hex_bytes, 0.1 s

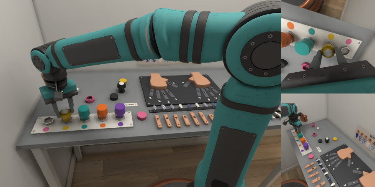R -268 469 509, 0 100 0, -80 0 -60, 42. Camera 527, 3 59 81, 100 -5 0

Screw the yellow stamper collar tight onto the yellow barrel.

8008008007FF800A8DA6E
